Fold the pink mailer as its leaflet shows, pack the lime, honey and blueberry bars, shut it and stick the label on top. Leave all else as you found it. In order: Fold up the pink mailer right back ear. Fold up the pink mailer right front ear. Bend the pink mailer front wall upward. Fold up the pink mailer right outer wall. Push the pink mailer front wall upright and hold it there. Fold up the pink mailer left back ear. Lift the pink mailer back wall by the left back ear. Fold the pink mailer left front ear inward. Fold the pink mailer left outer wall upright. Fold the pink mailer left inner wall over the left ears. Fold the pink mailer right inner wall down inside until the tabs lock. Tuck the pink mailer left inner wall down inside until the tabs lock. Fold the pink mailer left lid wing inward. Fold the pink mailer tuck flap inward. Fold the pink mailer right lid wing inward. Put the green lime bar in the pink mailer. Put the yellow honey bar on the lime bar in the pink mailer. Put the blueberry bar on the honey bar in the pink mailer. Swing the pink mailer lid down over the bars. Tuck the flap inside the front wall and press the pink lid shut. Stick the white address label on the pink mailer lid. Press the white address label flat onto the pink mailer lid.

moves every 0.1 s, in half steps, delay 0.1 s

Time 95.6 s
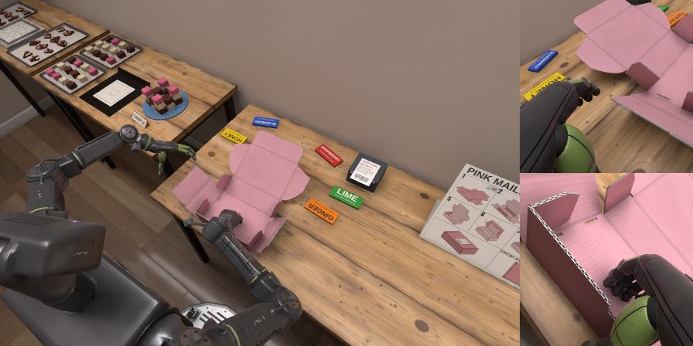C553 R449755376496600496523505597068t516502625i520588625m504583623r487582621l472584609e497712297 L400732437527590464412508453096t516527614i521380615m504380616r488379613l471383592e322677386

L559522544477472489500t500494503i500502501m500501501
L560522542477472489500t500502499i500497499m500498500
L560524536476472491500
L560528531476472491500
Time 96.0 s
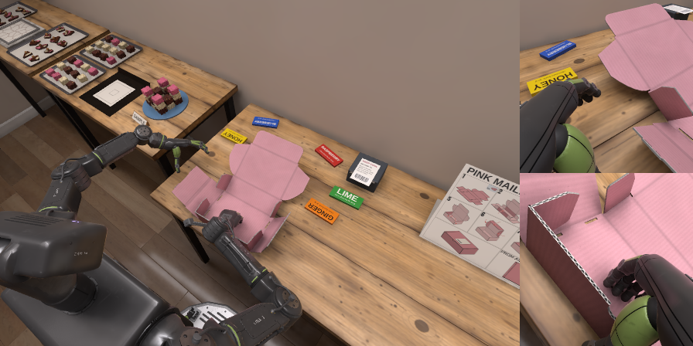C553 R450755376496600496523505597068t516502625i520588624m504583623r487582621l472584609e497712297 L413736446542579456424505435096t515523616i521383616m504381617r488379613l471383592e335683391

L561536521478472490500
L559542506478472490500
L563536484480482490500
L577520460485496490500
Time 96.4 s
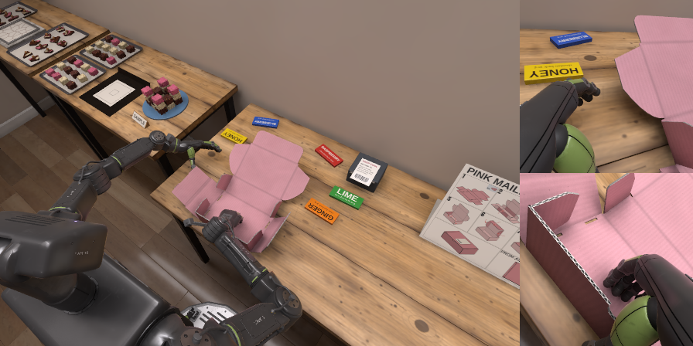C553 R450755377496600496523505597068t516502625i520588625m504583623r487582621l472584609e497712297 L426743450558567453439497421096t516526615i521381616m504380617r488379613l471383592e348689392

L589506445489506490500e534514499
L591502440491510491500
L573498442490512489500
L537496447491514482500
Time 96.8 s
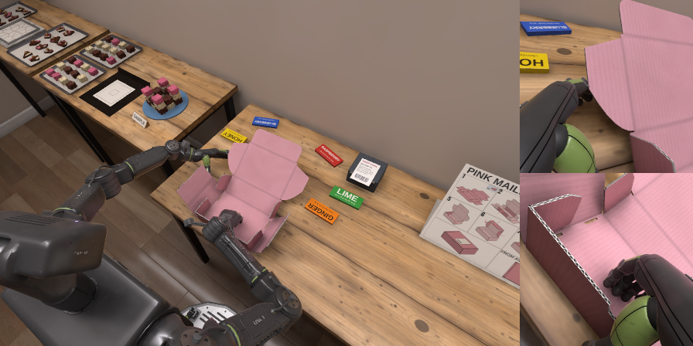C553 R450755377496600496523505597068t516502625i520587624m504583623r487582621l472584609e497712297 L444745439562558447438493422096t515526615i520380615m504380617r488379613l471383592e356693391

L506492452493512477500i501500500
L489492450494510475500t501501500
L480494450494508475500
L474494452492506476500
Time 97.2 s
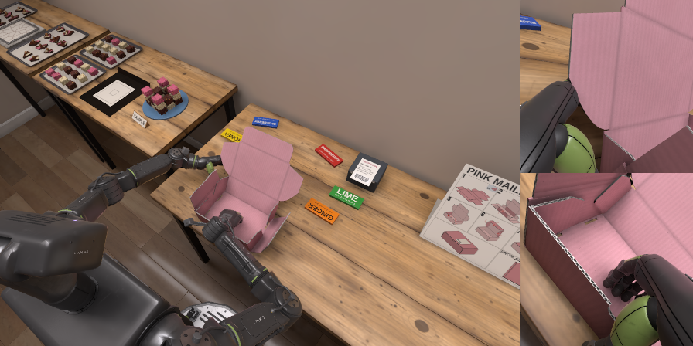C553 R450755377496600496523505597067t515502625i520587624m504582623r487582621l472584609e497712297 L447744429565544438432499427096t514526615i521380615m504380617r488379613l471383592e354699387

L472496453490506480500e467536466
L473500454492506485500e468534465
L473502454493504492500t502500500e462524468
L475500455497504496500
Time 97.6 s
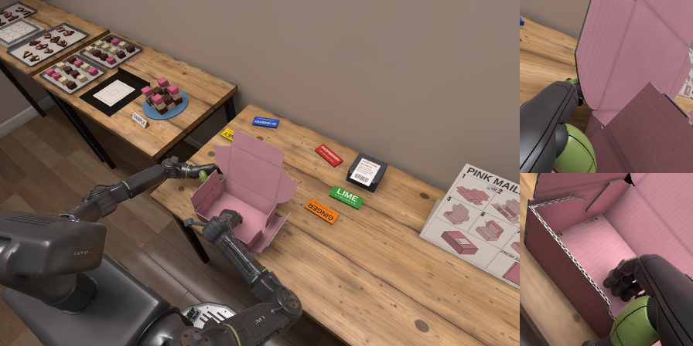C553 R450755377495600496523505597067t515502625i520587624m504583623r487582621l472584609e497712297 L441742418568530433429505430096t514527615i521380615m504380617r488379613l471383592e347707380

L476500457500504500500
L478504463499502502500
L485502471493500505500i500501501
L497494483488496512500
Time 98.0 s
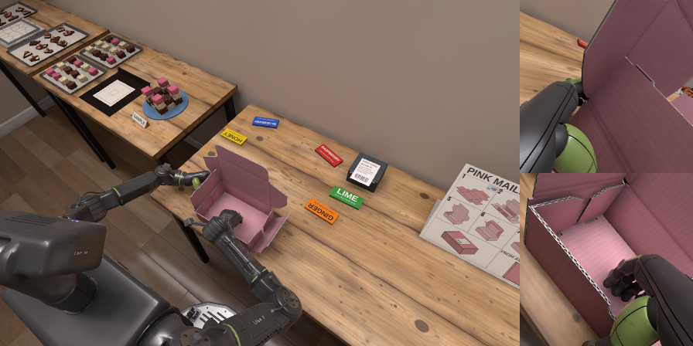C553 R450755377495600496523505597068t515502625i520587624m504583623r487582621l472584609e497712297 L435742410566528431427505432096t515527615i521379615m504380617r488379613l471383592e338708375

L503488490484496515500t501499501i501503503
L504486491483496516500i501505503
L509486491484494515500
L513486491485492513500i501506503m499502500
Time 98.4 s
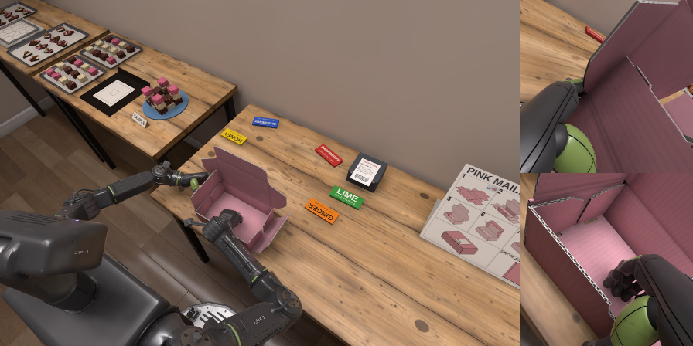C553 R450755377495600496523505597067t515502625i520587624m504582623r487582621l472584609e497712297 L434740408566526429429490430096t514527615i521377614m505378617r488379613l471383592e334704377

L516484490485490513500
L519482489485490513500t505498501i501504502
L524484487490488511500t506498501i501504502
L532488480498484508500t506497501m499502501r500503502
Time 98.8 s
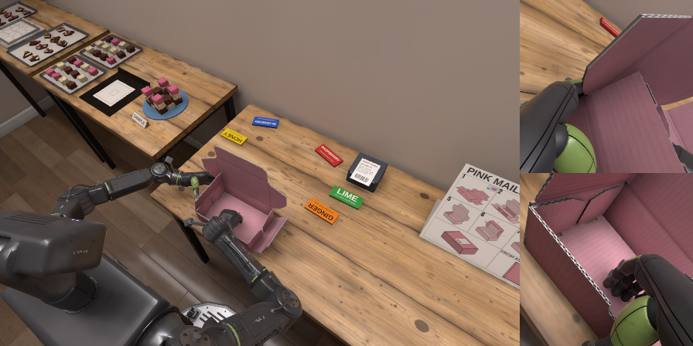C553 R450755377496600496523505597067t515502625i520587624m504582623r487582621l472584609e497712297 L436738408568524431436475428096t512528614i520380616m504379616r488377612l471383592e331700379

L535496474512484508500t506497501i502503501r500503502
L533504469523492507500i503502501r500504502
R501536485 L523510471533500505500t502498501e495488506
L514514476538506505500m500502500r500505502
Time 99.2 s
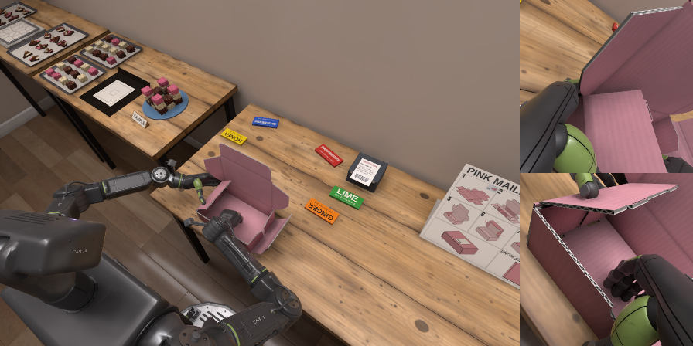C553 R450755377495600496523505597067t515502624i520587624m503581623r487582621l472584609e497712296 L440738406574531440445476420096t519526615i520380615m503379616r487377612l471383592e329697379

L507514486535512506500t497499501i503504503
L503512495527522509500t495500500m501500500
L498512504519528511500t492502499i503506504
L495510511510532511500t491502498r500499500
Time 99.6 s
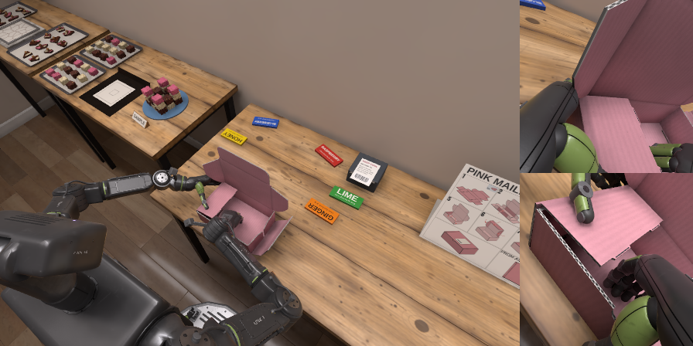C553 R450755376495600496523505597067t515502624i520587624m504581623r487582621l472584609e497712297 L440741405569546444440491420096t523523616i521378614m504381616r487381614l471383592e329696380

L499508506503526508500t491502499r500498499
L507506499502512505500t491501499i500505503
L510506494502504505500t491500499
Lt490500500
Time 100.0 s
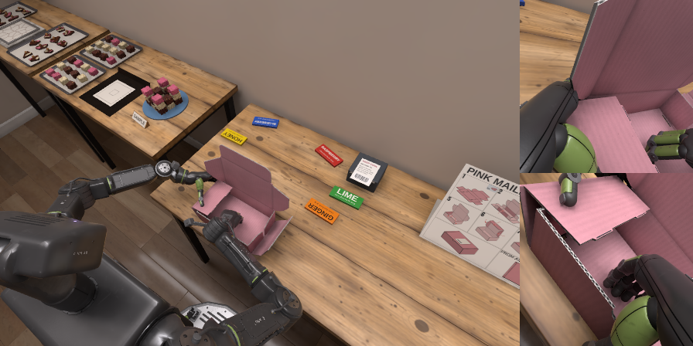C553 R450755376495600496523505597067t515502624i520587624m504581623r487582621l472584609e497712297 L439742407558550436431490429096t519527614i523380616m504380617r487380613l471383592e333696383

L508508493502504501500i499504502
Lt492499500
L506508492t491498500i499504501
R500526487t500505500i501499501m500503502
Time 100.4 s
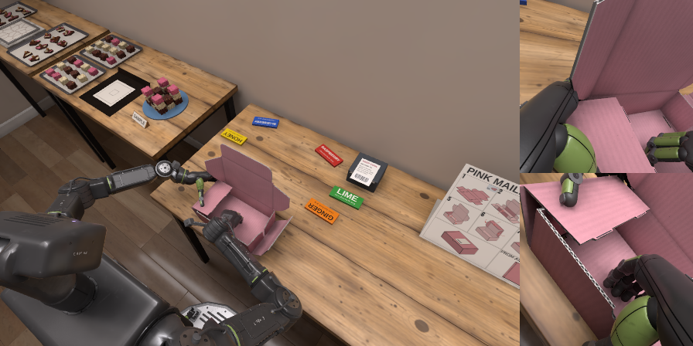C553 R450755376495600496523505597067t515502624i520587624m504582623r487582621l472584609e497712297 L439742407559550436431489428096t517528614i522381616m504380617r487379613l471383592e333696383

R496504485t500511500i500496501m500501501
R494472484t501516500i500492501m500499501
R494432488t501517499i500489500r500505500l500503500 Lt491498501i499502501
R503402495499492502500t500497500i500501500m500503501r500504500l500504500 Lt490497501i499501501
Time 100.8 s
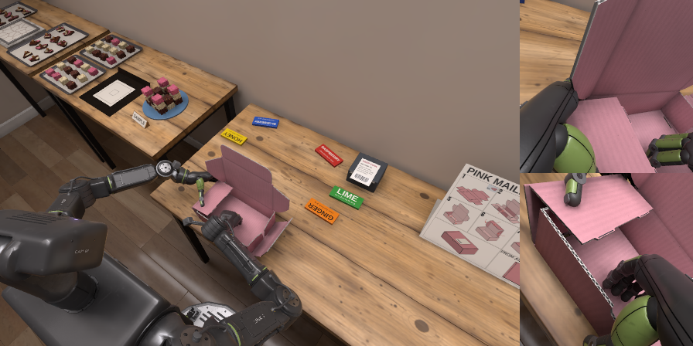C553 R449753374495599491523510597057t515511625i521584625m504583624r487582621l472584609e497712298 L440742407558550435431488429096t516527614i522383616m504380617r487379613l471383592e333696383

R511394496504482500500 Li499500500
R531402491509474500500t499489500m500502500r500499500e551452500 Li500499500
R554418480511470501500t499496500r500499500l500499500 Lt489497501
R577436470511470501500t499500500i500499500m500499500
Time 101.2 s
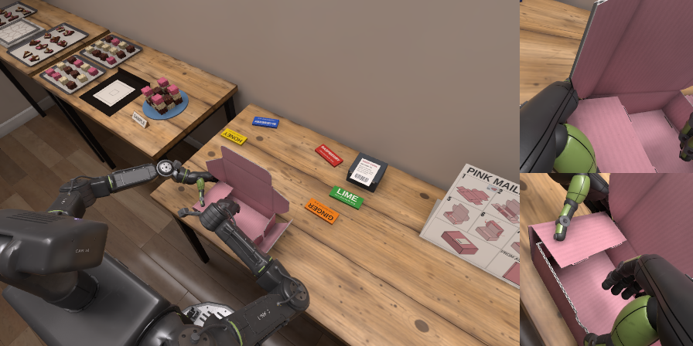C553 R451732374496600493511507599060t515509625i521584625m504585625r487586621l472588609e504704301 L440742407557550435430488430096t517527614i521382616m504380617r487379613l471383592e333696383

R588458465510470503500t500501500i500499500 Lt488497500
R596474462510470503500t500503500r500499500l500499500 Li499500500
R599482461511470501500t501510500i500496500m500498500 Li500500499
R597484460511470501500t500504500i500498500m500499500r500498500l500498500 Lt488497501i500500499
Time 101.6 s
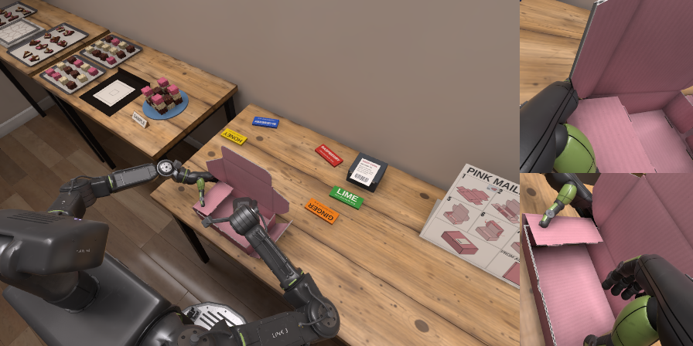C553 R467722368495600499491501600060t515509624i521584625m504584625r487585621l472587609e519696284 L440742407557550435430487430096t516527614i521381616m504380617r487379613l471383592e333696383

R599484461512472503500t500510499i500494500m500496500l500499500 Li501500500
R598484463512472503500t500497500i501500500m500499500r500498500l500499500
R599484461511470501500t500496500m500499500
R575486469509476500500i500502500
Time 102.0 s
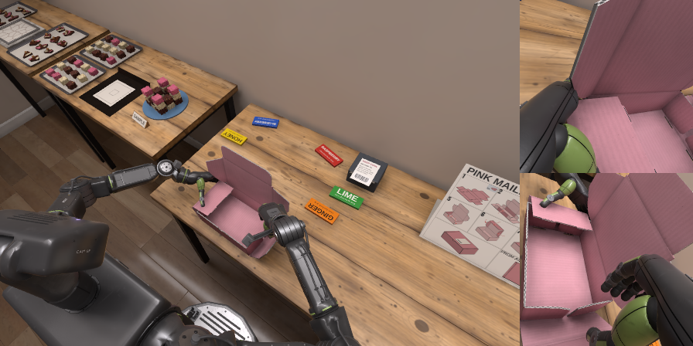C553 R491718359493599507467491594048t515518624i521579625m504582625r487583621l472585609e527687263 L440742407557550434430487430096t516527614i521380615m504380617r487379613l471383592e333696383

R536492484
Lt488496501
hold
hold
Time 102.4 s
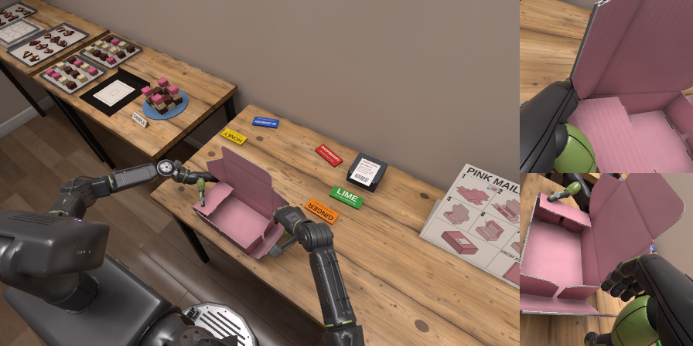C553 R502717355491599510457487589055t515512624i521581625m504582625r487582621l472585609e528683257 L440742407556550434430487430096t516527614i521380615m504380617r487379613l471383592e334696383

hold
hold
R498498495
Lt487496501
hold
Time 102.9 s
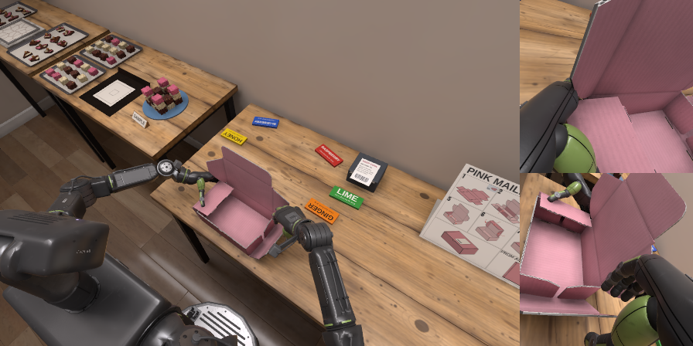C553 R501717355491599510457488589055t515512624i521581625m504582625r487582621l472585609e528683257 L440742407556550434430487430096t516527614i521380615m504380617r487379613l471383592e334696383

Li499500501
hold
R499500497
R502504487506494505500 Li500501500
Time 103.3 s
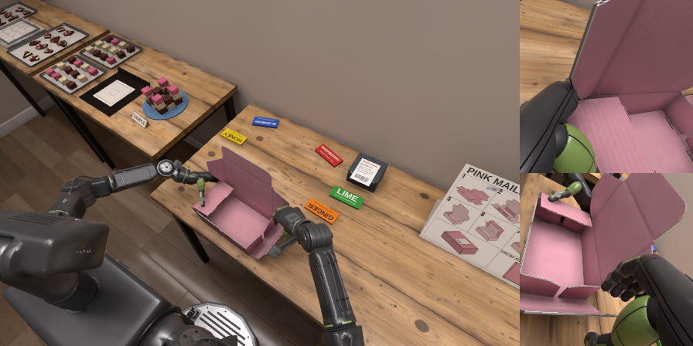C553 R501717355491599510457488589055t515512624i521581625m504582625r487582621l472585609e528683256 L440742407556550434430487430096t515527614i521379616m504380617r487379613l471383592e334696383

R506512474516484512500 Lt487495501
R510518465523480516500
R513518464525482517500
R512518466525482517500
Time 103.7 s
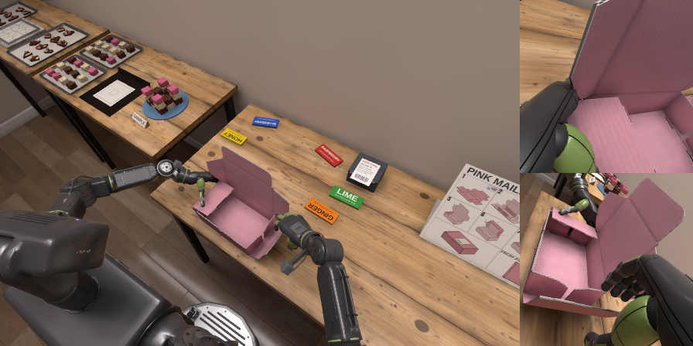C553 R502720350481596521449472581055t515512624i521581625m504582625r487582621l472585609e527684249 L440742407556550434430487430096t515527614i521380616m504380617r487379613l471383592e333696383

R512520466523480516500
R510520465523480516500e484518477
R509520467524480518500e483524485
R508522469524480518500e483532494
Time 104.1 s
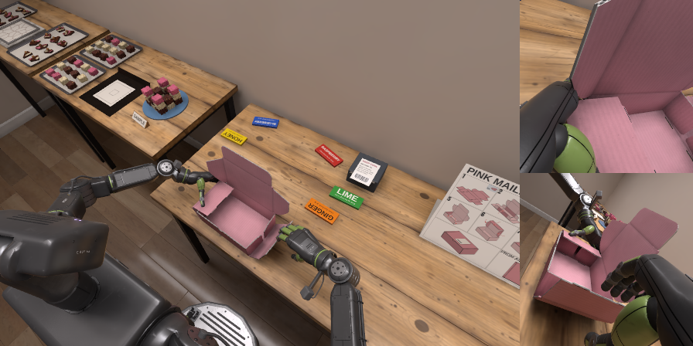C553 R504724343465587533443452566055t515512624i521581625m504582625r487582621l472585609e524687241 L440742407556550434430487430096t515527614i521380616m504380617r487379613l471383592e334696383

R505526471523480516500 Li501500500
R499538475521482512500
R491554478515488510500
R482558491508494506500 Li500501500
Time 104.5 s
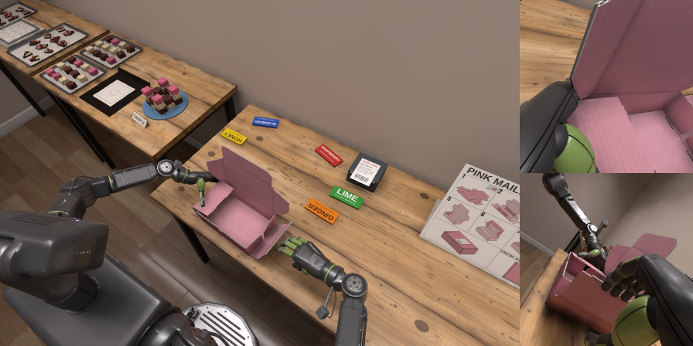C553 R504731337450576541442435549055t515512624i521581625m504582625r487582621l472585609e520695240 L440742407556550434430487430096t515527614i521380615m504380617r487379613l471383592e334696383

R476554508
R480536515
hold
hold
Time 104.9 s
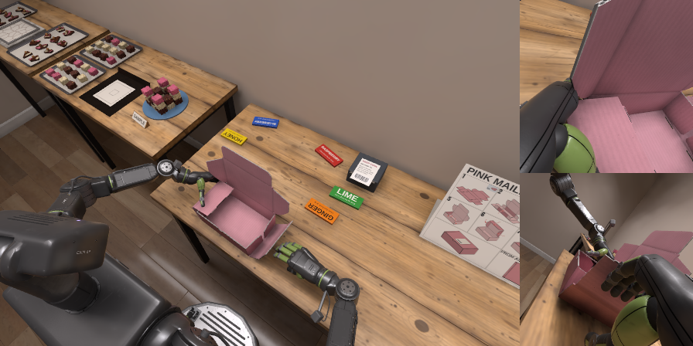C553 R500741338447574542442433546055t515512624i521581625m504582625r487582621l472585609e515703243 L440742407556550434430487430096t515527614i521381615m504380617r487379613l471383592e334696383

hold
hold
Li500499500
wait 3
R469496523
R440496546e494516526 Li500501500
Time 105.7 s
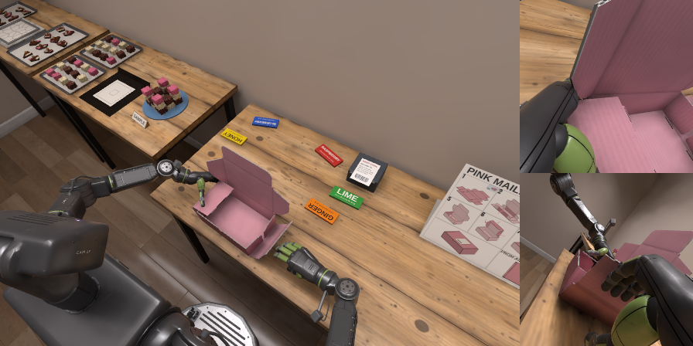C553 R500740338448574542442433547055t515512624i521581625m504582625r487582621l472585609e515703243 L440742407556550434430487430096t515527614i521380615m504380617r487379613l471383592e334696383

R427498554e492518534
R429498555i500501500
R431496551502500501500
R437498547
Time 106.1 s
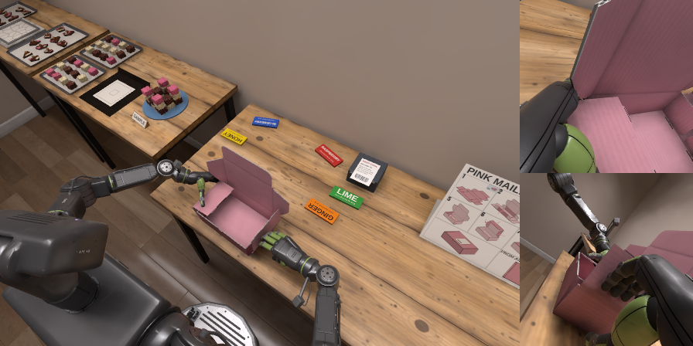C553 R486740350448574542442433546055t515512624i521581625m504582625r487582621l472585609e513707250 L440742407556550434430487430096t515527614i521381615m504380617r487379613l471383592e334696383

R453504537496496503500
R467512526490492502500
R474516521488490501500m500503501
R476516517487490500500t500501500m500501501r500495500l500495500
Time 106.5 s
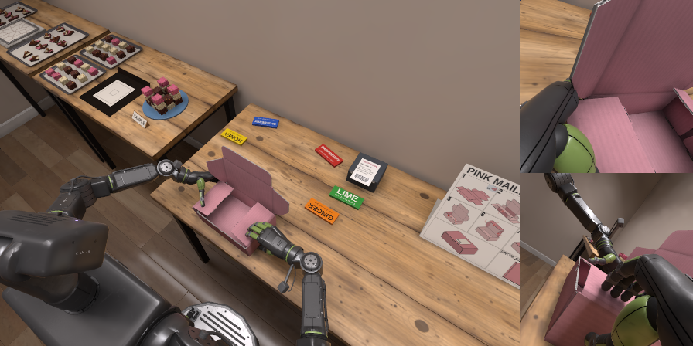C553 R476741358445574539442433546055t515512624i521582625m504581624r487582621l472585609e511710258 L440742407556550434430487430096t515527614i521380615m504380617r487379613l471383592e334696383

R486518511478490496500t500508499i500496499m500497500r500494500l500494500
R495516506470488492500i500496500 Li499500501
R498516504467486491500t500507500i500496500r500499500l500497500
R498516504466488488500t500505500i500496500m500497500r500499500l500497500
